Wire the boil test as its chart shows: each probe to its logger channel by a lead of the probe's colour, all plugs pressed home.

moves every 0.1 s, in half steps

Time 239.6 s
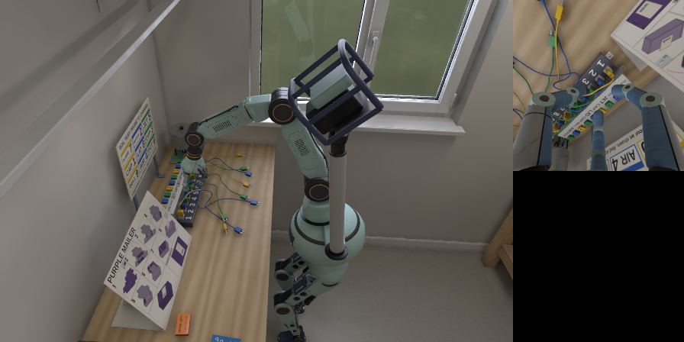C539 R438746538483599500403483482045t500470647i526515647m473516647e528652531

R595448556500456487500
R600464560499458485500
R603480563495460484500
R607492564491464482500
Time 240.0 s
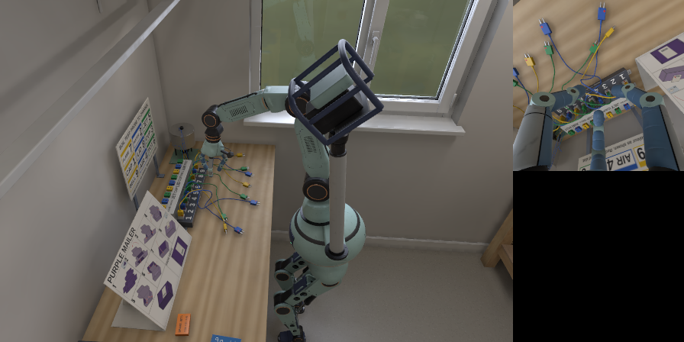C539 R457738549491599495411490456045t500470647i526515647m474515647e543647532

R609500565487468483500
R608502567484472486500
R610502568481474487500
R607502564480478491500
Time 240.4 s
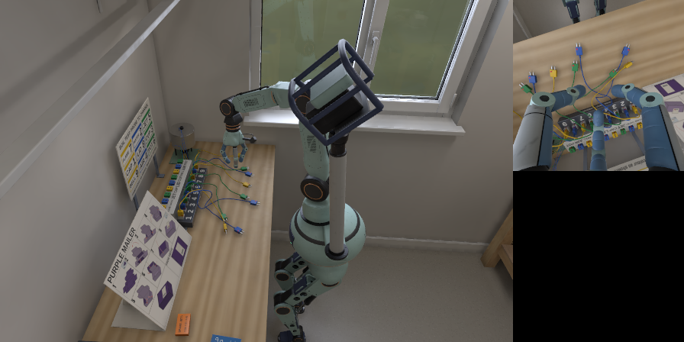C539 R483737564504598483424492435045t500470647i526515647m474515647e549645532

R600502560479482495500
R575502545482488498500
R549502530488494498500
R525502515
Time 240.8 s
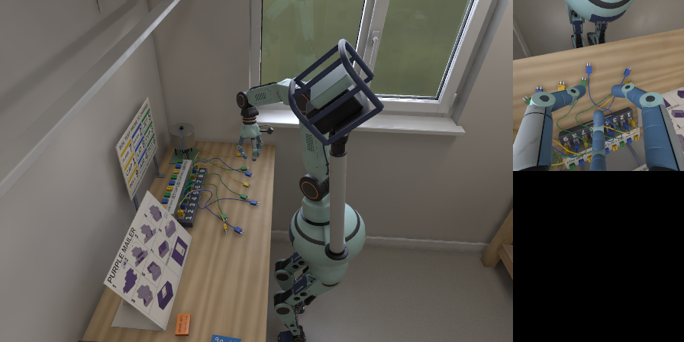C539 R500737574508595470430484430045t500470647i526515647m474515647e549645533

hold
hold
hold
hold
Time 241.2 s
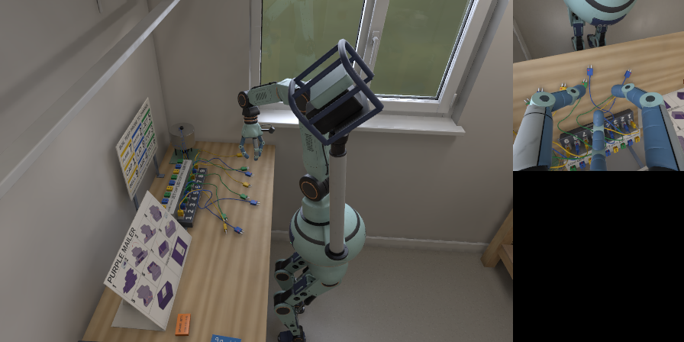C539 R501738574509595470430485430045t500470647i526515647m474515647e549645534

hold
R499500502
R499502502
hold
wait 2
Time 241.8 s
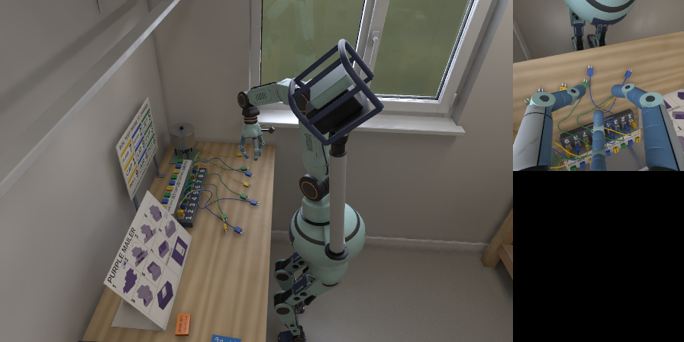C539 R501738574509595470430485430045t500470647i526515647m474515647e549645534

R495510513499490497500
R490522528500476494500
R482542551498458487500
R478556571497444484500
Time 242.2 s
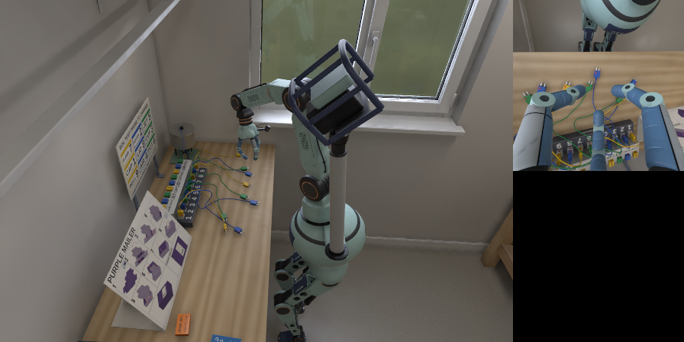C539 R499744583522594473447488416045t500470647i526515647m474515647e541648541

R473568584496434482500
R473570586495430479500
R472574588493428478500
R473574586492432480500
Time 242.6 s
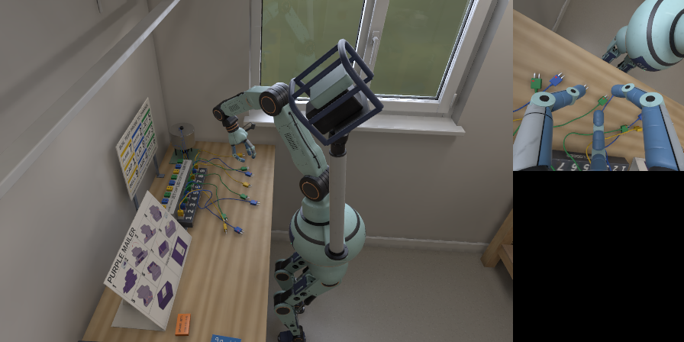C539 R493759602547587485493487401045t500470647i526515647m474515647e522661558

R474574588491432478500
R474572586491434478500
R474574586490436475500
R474574588488438475500
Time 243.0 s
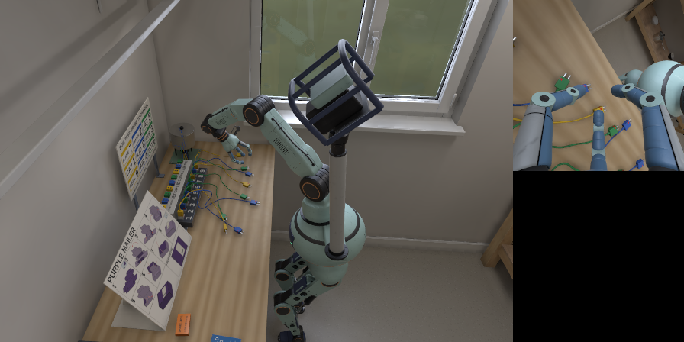C539 R489772619563578503531478408045t500470647i526515647m474515647e506679569

R475570584488444475500
R477566579491452478500
R483550562494468485500
R489530538498484493500
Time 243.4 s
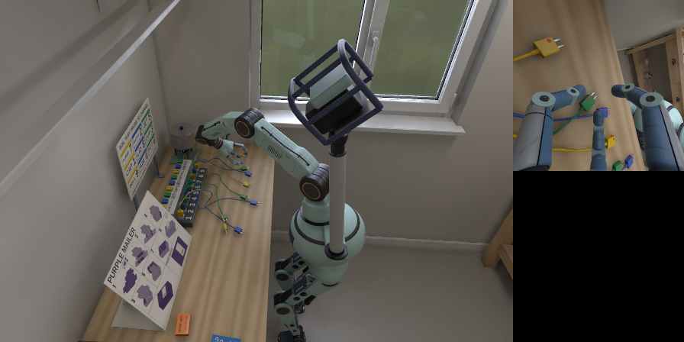C539 R484786636571567519555463425045t500470647i526515647m474515647e496698576

R496514518501492498500
hold
R500500500
hold
R500502500
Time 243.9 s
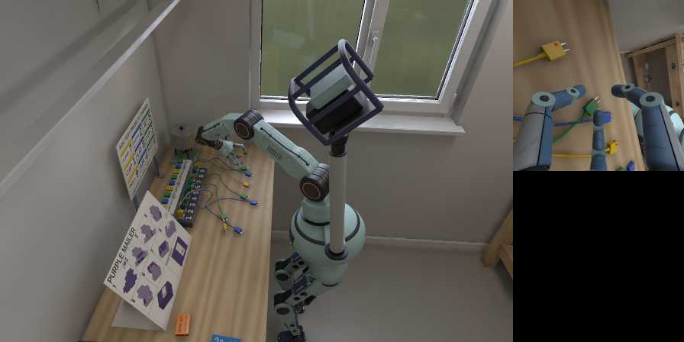C539 R483787638571567521557463426045t500470647i526515647m474515647e496701577

R505506491500502500500
R509512480
R512522470500504500500
R514532467498506499500
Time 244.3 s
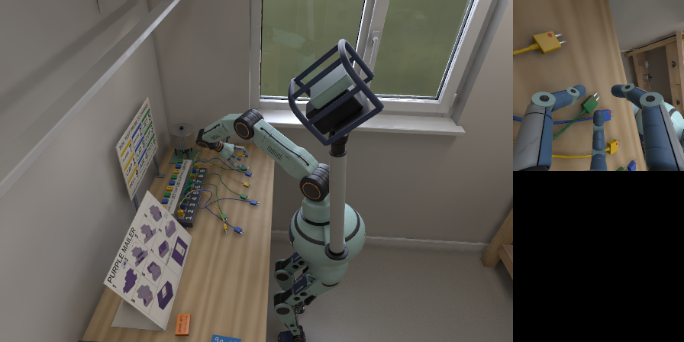C539 R485790634572567520556463426045t500470647i526515647m474515647e496700576

R510536476
R508532490500502500500
R505524498
R502514501t500506500i495497500m504497500
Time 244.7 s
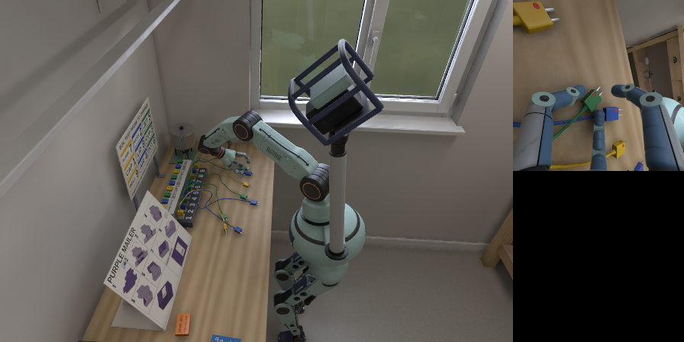C539 R487796631572567518554463424044t500470647i526515647m475516646e494702576

R498510499t500505500
R498512499t500505500m503496500
R498508499t500501500i497498499
Rt500504499i492495497m505493498
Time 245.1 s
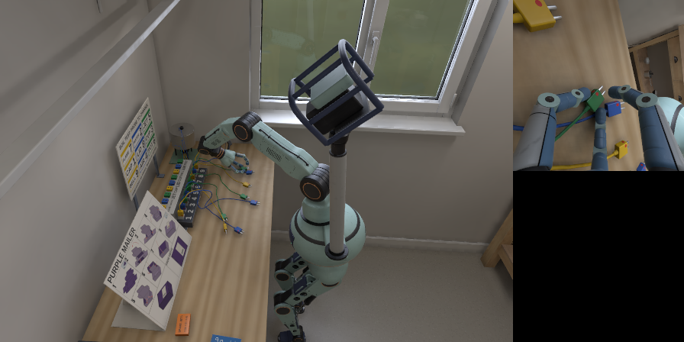C539 R486797631572567518554463424032t500478646i522513647m481515646e494703576

R500506500t500508497i487492494m510490495
Rt500509496i487492494m511490494
Rt500496502i504503502m496499502
Ri503502504m494499502
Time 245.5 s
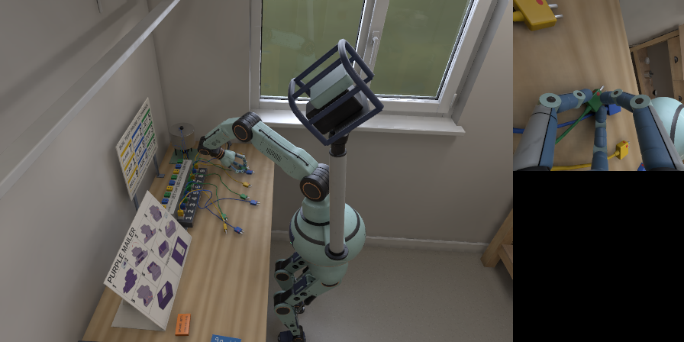C539 R486798631572567518554463424018t500481644i510506642m485513645e494703576

hold
R500502500
Ri497498501
Ri497498500
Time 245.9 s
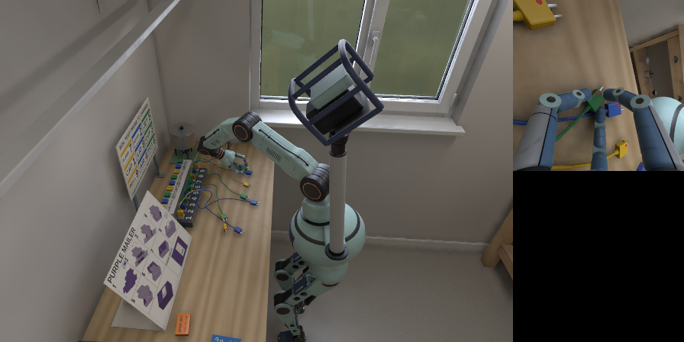C539 R486798630572567518554463424023t500480645i514508646m482513646e494703576

Ri496498500
Ri495497500
hold
Ri496498500
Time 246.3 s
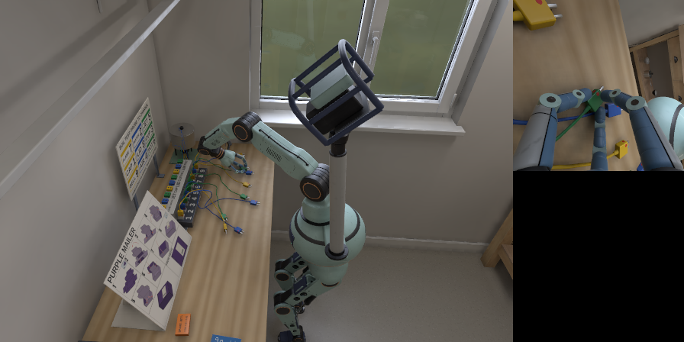C539 R486798630572567518554463424020t500480645i510506647m482513646e494703576

Ri495497500
Ri495497500
Ri495497500
Ri495497500
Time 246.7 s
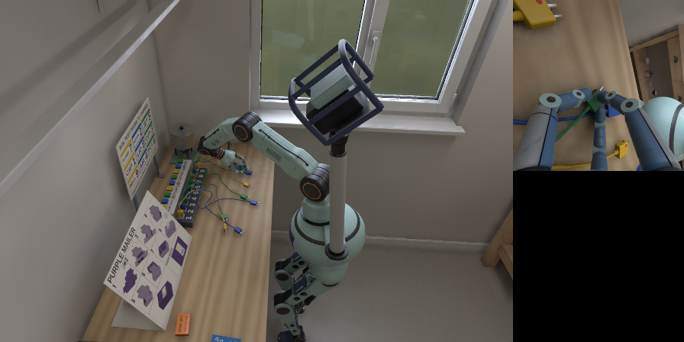C539 R486798630572567518554463424016t500480645i505503647m482513646e494703576

Rt500498501i498499499m498498500
Rt500504499i493496495m505494498
Ri492496495
Rt500505499i492495495m506494498
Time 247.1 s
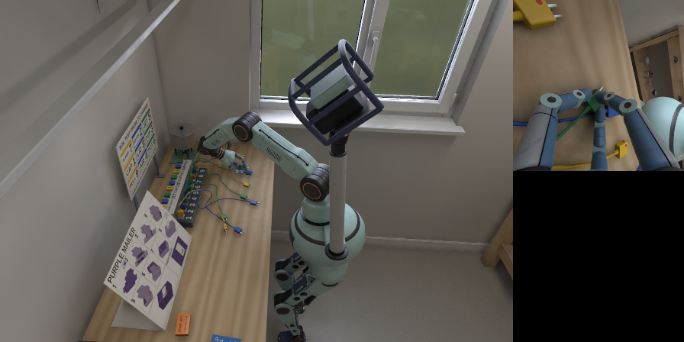C539 R486798630572567518554463424014t500480646i504502647m483513646e494703576

Rt500505498i490495494m506494497
Rt500506498i489494493m508493496
Rt500507497i488493492m509492495
Rt500508497i487492491m510491495
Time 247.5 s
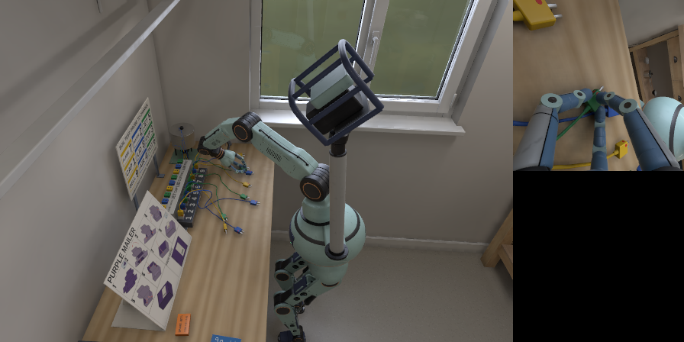C539 R486798630572567518554463424013t500481646i504502647m484512646e494703576

Rt500509496i486492490m511491494
Ri485491490m512490494
Rt500510495i484491489m513490493
hold
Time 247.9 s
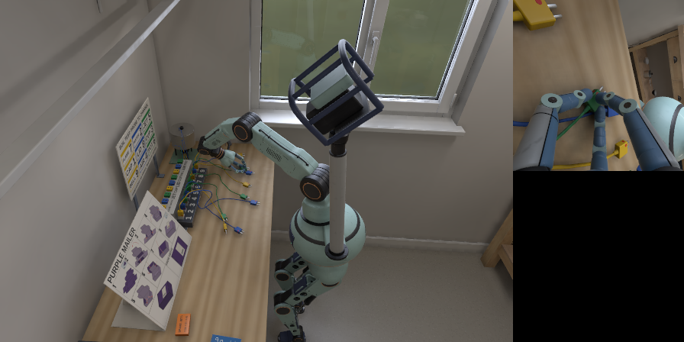C539 R486798630572566518554463424012t500481646i503502646m484512646e494703576

Rt500511495i483491488m514489492
hold
hold
R499498502
R499492502
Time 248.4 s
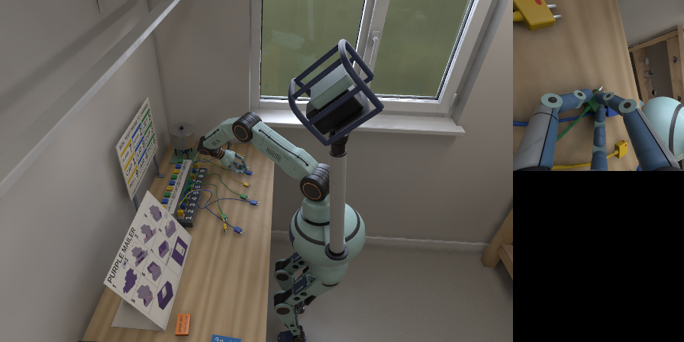C539 R486797630572566518554462424011t500481645i502501646m484512646e494703576

R497474501501504503500
R493456502504510506500
R484448503512528515500t500507498i495497497m508492496
R473448504519546524500t500504499i500500501m504495498
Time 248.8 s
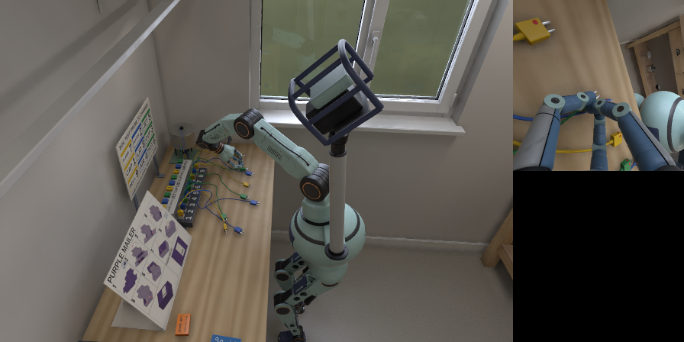C539 R484789631570570514548469418008t500488643i488493635m493507642e496698576

R465452505523562531500t500497504i512507511m495501505
R459456507524572534500t500499503i515509510m496500504
R459460507519572530500t500500503m497499504
R475476504511544518500t500504500m502497501
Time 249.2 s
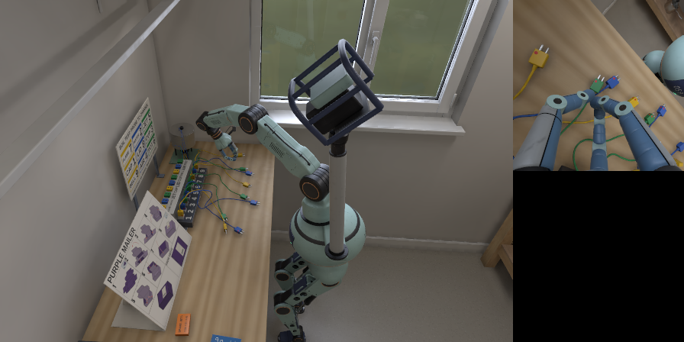C539 R476780631554584496506491401006t500485647i497499643m488509647e501695580

Rt500506500m504496500
R498500499t500506499m505496499
Rt500506500m506496499
Rt500501499i507503501m500500499
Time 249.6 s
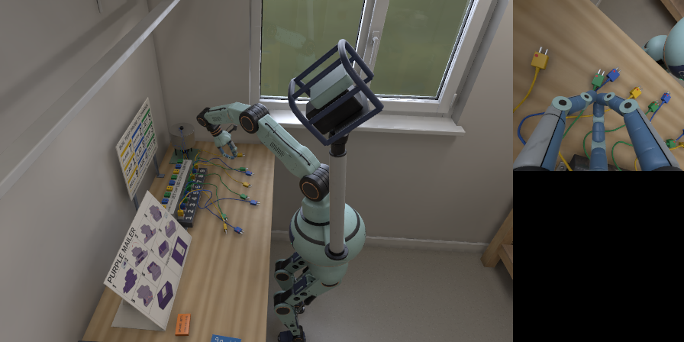C539 R474779631551586493500493400001t500490647i503503646m490506648e501695580

R508506503496492494500t500486499i518509501m489506499
R516514503489484488500t500481499i522512500m483510499
R529528508476470477500t500482500
R540538512466456469500t500490500
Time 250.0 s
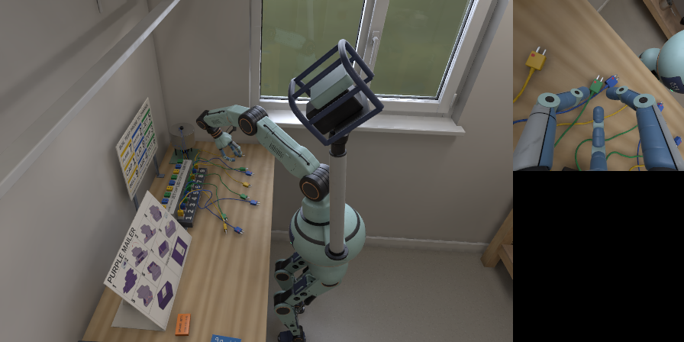C539 R478782632560580493511483402035t500474647i521512647m478513647e499700582

R537536511468460470500m496502500
R525522507478474478500
R516512503487486487500
hold
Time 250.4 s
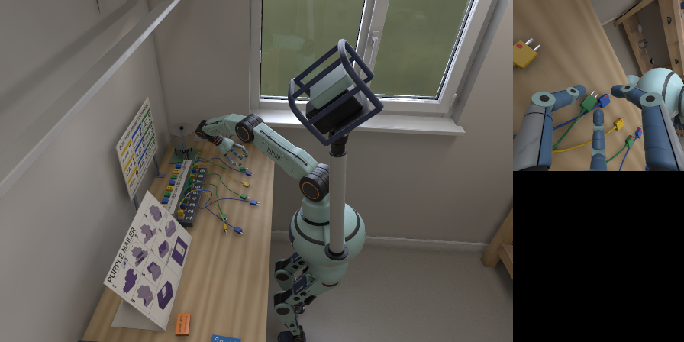C539 R485787634574567494527463411044t500470647i526515646m474515647e497710584

hold
hold
R504510489494492506500t500502499i498499499m503498499
R507520479485486512500t500507498i493496498m508495497
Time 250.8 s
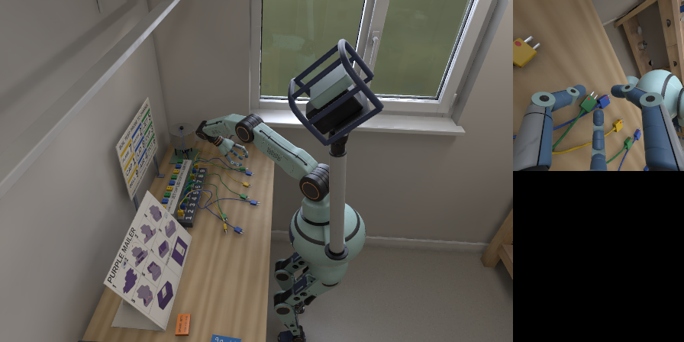C539 R485788633573568495530461413044t500470647i526515646m474515647e497708584

R506528477485486514500t500503499i497498499m504498499
R505530480488488511500t500507498i492495497m509495497
R501528490492492506500t500498501i503501501m497502501
R501522498i503501501m497502501
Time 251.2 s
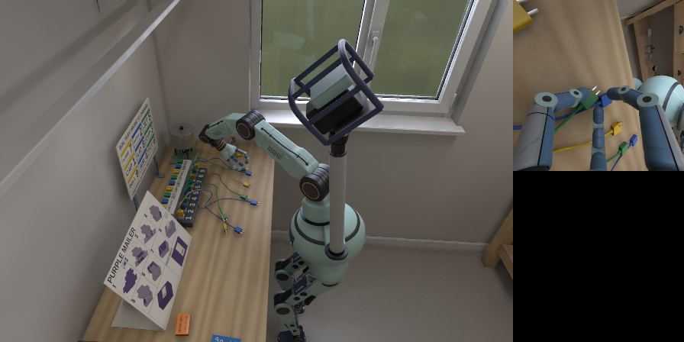C539 R486794629569572495540456420029t500476645i520511644m481511645e497705582

R500514506t500500501i499500501m501500501
R498506512t500501501i500500501m499500501
Rt500504499i495498499m505497499
R499502504t500502501i499499501m501499501
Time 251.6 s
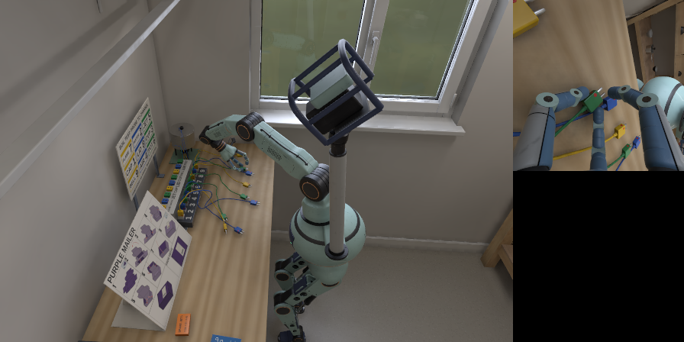C539 R486796631569573494540456420032t500475646i521512646m479512646e497707583

R500502506504500501500t500503499i497498499m504498499
R499504510508500501500t500502501i499499501m501500501
R498506506515500501500t500504498i495497498m505497498
R498508499519500500500t500508497i490494496m510493495
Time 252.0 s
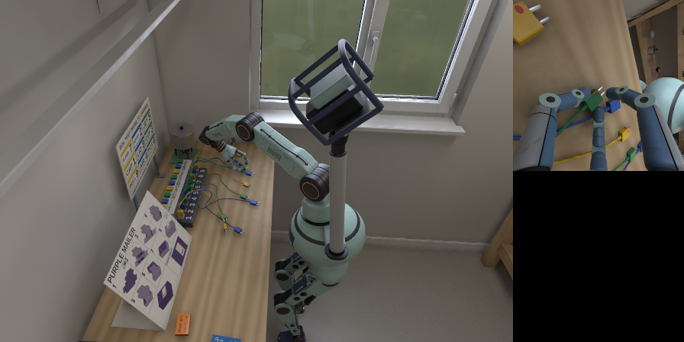C539 R485797632568573499540461417027t500478646i518510646m482512646e497707583

R499504496513500500500t500511495i486492493m515490492
R499502497i490494495m512490493
Rt500510496m511491494
Rt500510496
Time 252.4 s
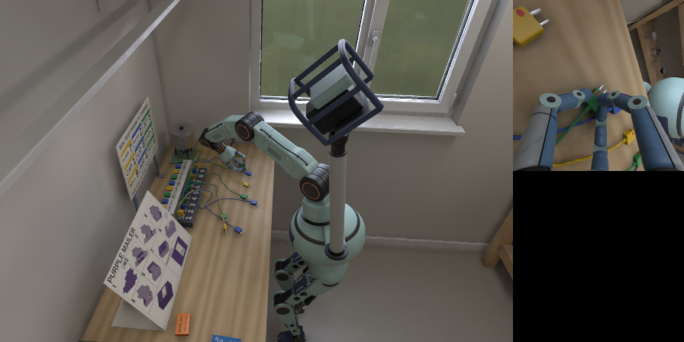C539 R485798632568573503540466415013t500480645i506503640m488513644e497705581

Rt500511496i498499500m510489494
Rm509488494
hold
hold
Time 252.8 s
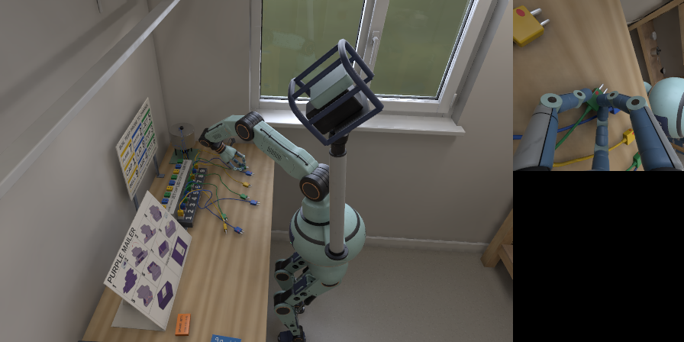C539 R485798632568573503540466415012t500480646i505503640m490514644e497705581

R500494500t500511495i499500499m506487495
R500488500
R497472501504504501500
R493456502507510505500
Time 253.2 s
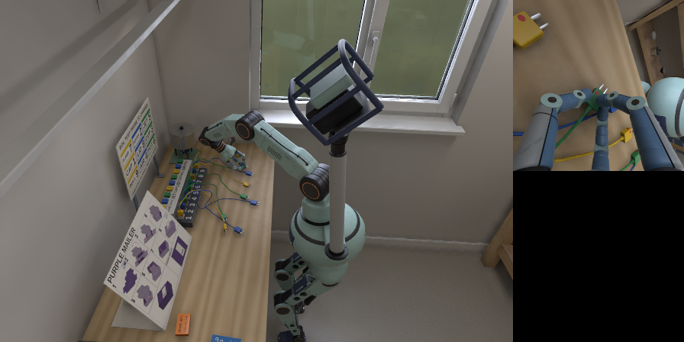C539 R485795632568573503540467414011t500480646i504502639m490514644e497703581

R483448500516528510500
R472446503524546517500m506486495
R463452504529562521500
R458454505532572524500
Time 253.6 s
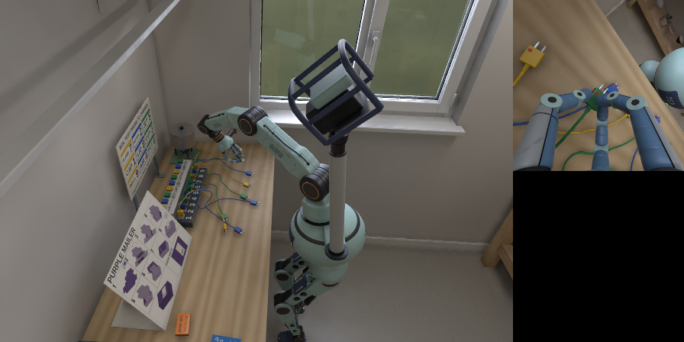C539 R479783632559581495513485402011t500480646i504503639m490513644e500698581

R456456504530578523500
R454454505527582520500
R454456505523582519500
R450456504519584517500m505485494
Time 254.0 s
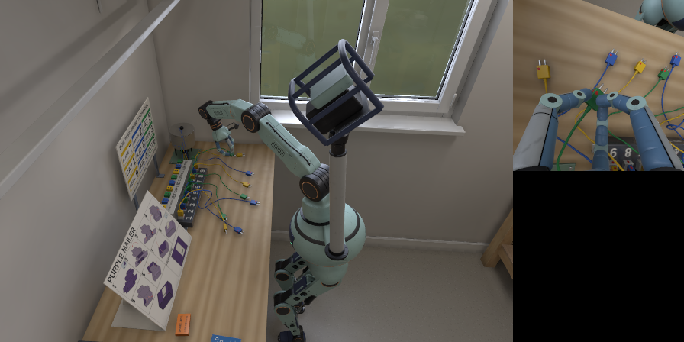C539 R470775633541590485463502407011t500480646i504503639m490513644e504695583

R450454504514586515500
R452454505508586513500
R450452504504588512500
R448454503503582510500
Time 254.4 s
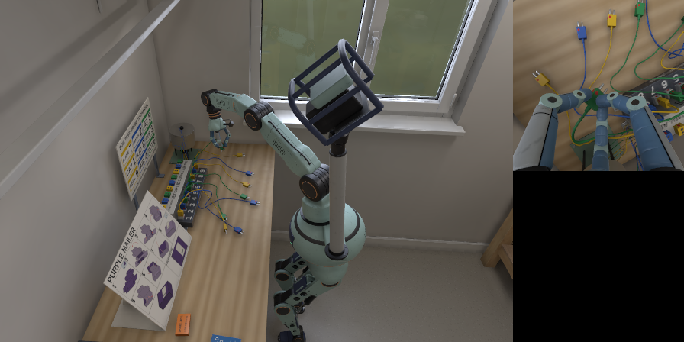C539 R457764633515596474411501455011t500480646i504503639m490513644e506695586

R438460496511568504500
R431470485525546496500
R421482471547520487500
R414490460562500479500
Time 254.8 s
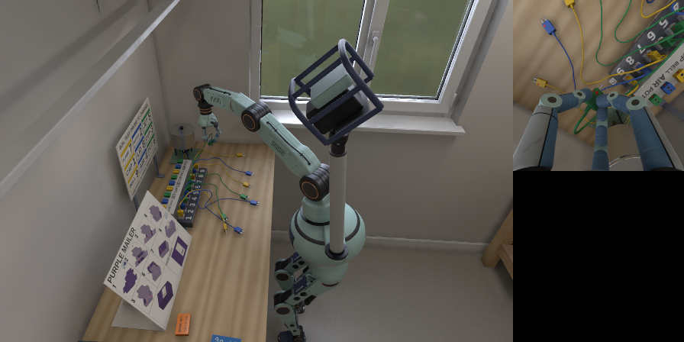C539 R442757631509599490401508490011t500480646i504503639m490513644e502693580

R410494454570488480500
R408494455576484482500
R408496455576480488500
R406502453572476493500m505484494
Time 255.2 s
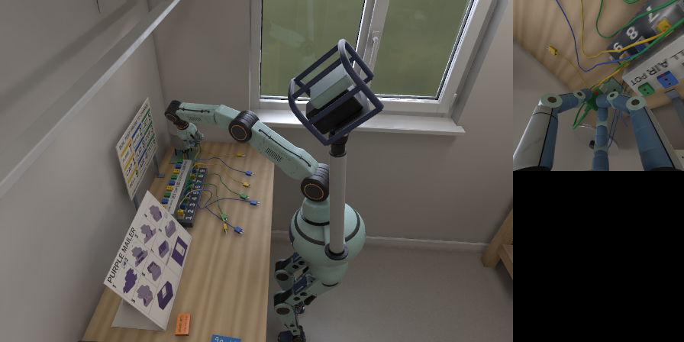C539 R426756624519592535403524490011t500480646i504503639m490513644e490694560

R412518455563474496500
R426538462548478495500
R450550474528486497500
R471552486
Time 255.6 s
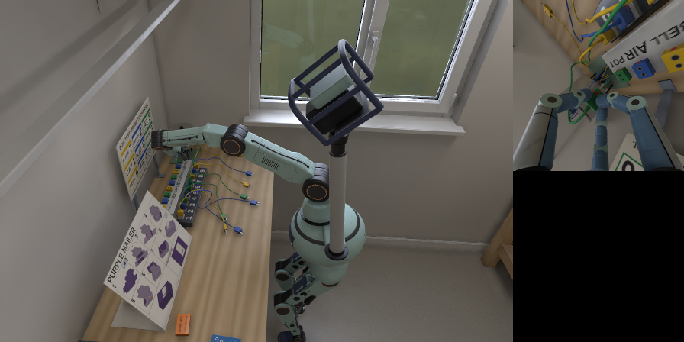C539 R408762615513569571406532486011t500480646i504503639m489512644e482703549

R487536494504498499500
R496520499
hold
hold
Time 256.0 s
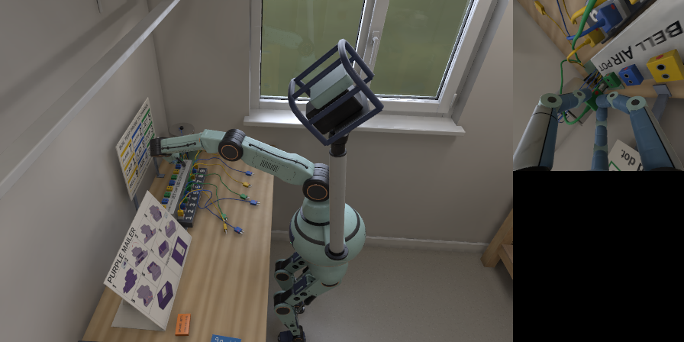C539 R406767614513567573406532486011t500480646i504503639m489512644e480707548

hold
R500508500506496508500
R501514498510496514500
R501512496
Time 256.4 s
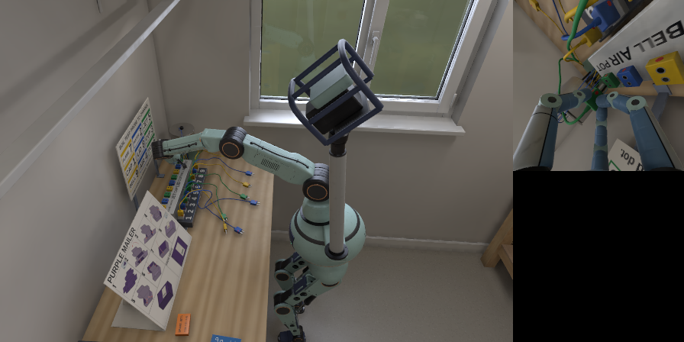C539 R406768615508565576405528486011t500480646i504503639m489512644e482703547

R501510498501498503500
R500510500
R500508500
R500508500
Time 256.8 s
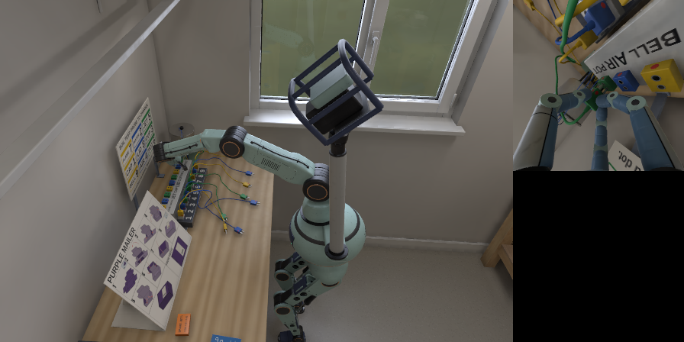C539 R406770614506565576405527485011t500480646i504503639m489512644e482703547

R500508500
hold
hold
hold
R499510504t501516492i497498498m510483492
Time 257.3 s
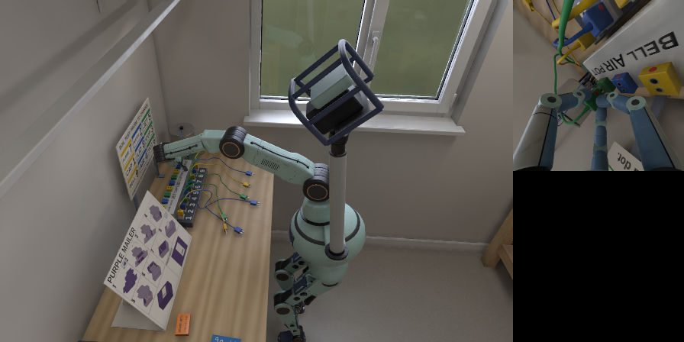C539 R406771614506565576405527485012t500480646i504503639m488512644e481703547

R500516506t501517492i496497497m511483491
R500522506
R499522504
R499526502i499500500
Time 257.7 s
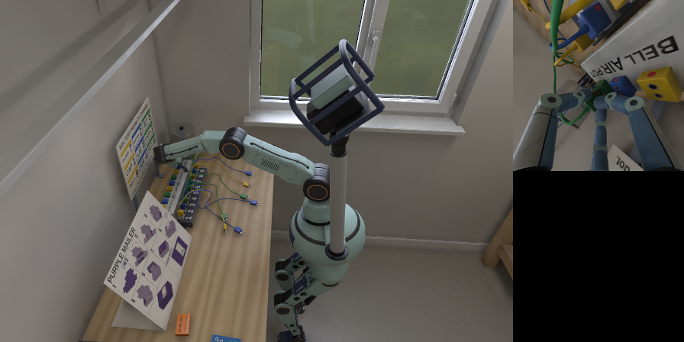C539 R406773614506564576405527486009t500480646i501500637m488512644e481704547

R501526504
R500522506
Rt500516492m515487490
R500518506
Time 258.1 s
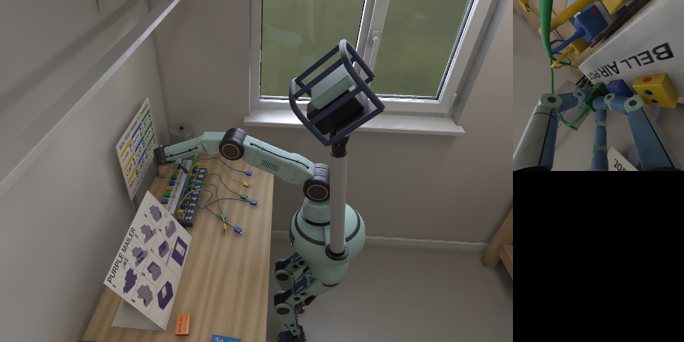C539 R406774614506564576405526485009t500480646i500500636m488512644e481705547

hold
R500516506
R500510506
R500502506
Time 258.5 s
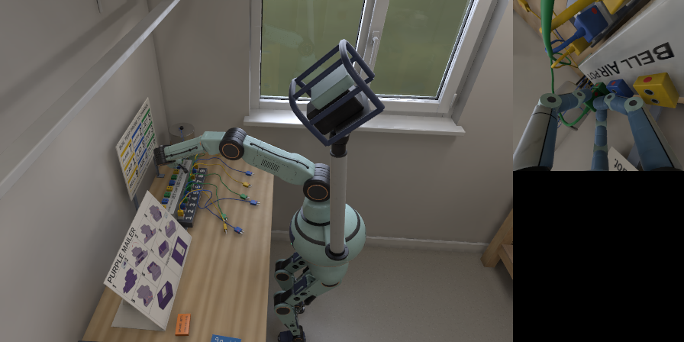C539 R406774614506564576405527485008t500480645i500500637m489512644e481705547

R500500506
R500498506t500515493i499499499
R500496506
hold
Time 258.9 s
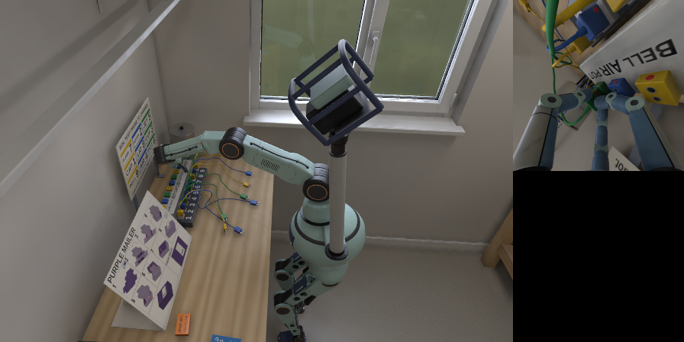C539 R406774615506565576405527485009t500481645i502501637m490513644e481704547

R499498504i497498499m512485491
hold
Rt500513494i498499499m511485492
R501504504t500512495i499500500m509486493
R501506504t500509496i500500501m508492495
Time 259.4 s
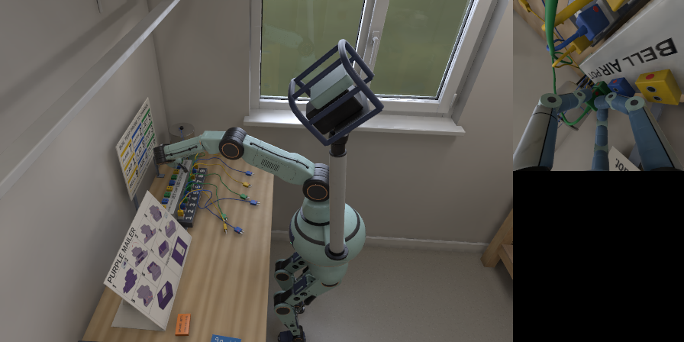C539 R406774615506565576405526485009t500480645i502501637m490513644e481704547

R501506504t500503499i500500501m502497499
Rt500499500i501501501m499501500
Rt500497500i503502501m498501500
R501506504t500495500i506503501m496502500
Rt500494500i517509507m491501501
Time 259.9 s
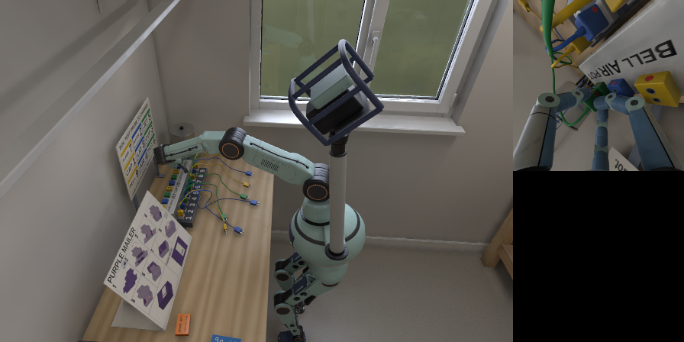C539 R406774615506565576405526485013t500477646i501501636m488515644e481704547

Rt500495501i524514510m490500502
Rt500498501i529517512m492499502
R499508502498500499500t500499501i533519512m495499501
R498504499485502499500i536520511
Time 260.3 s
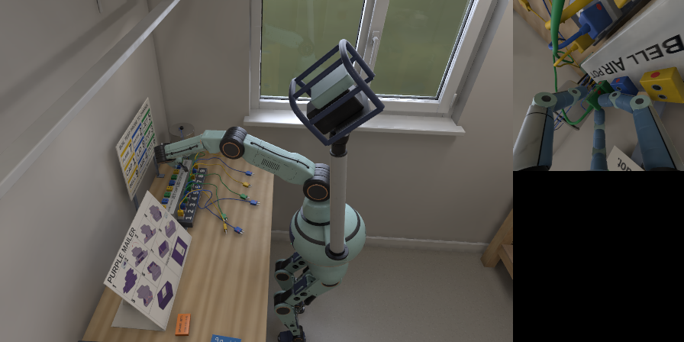C539 R406773615506565576405526485026t500473647i508505639m478514646e481704548

R499498497470502500500i538521509
R498492493462500500500i537520506
R498484489461500501500i533517503m499500500
R495480479476500502500
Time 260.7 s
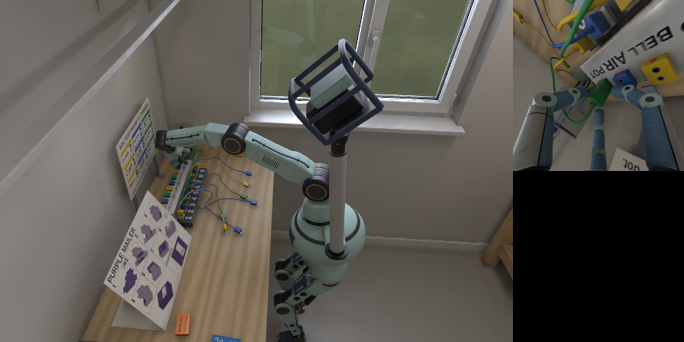C539 R407771615506581558404521480041t500472647i525517647m477514646e483702553

R494468462489498501500t500497500i528513501m497501501
R505456455i518508500
R516442455497498497500t500498500i494496500m498501500
R542442453492490487500i479489499
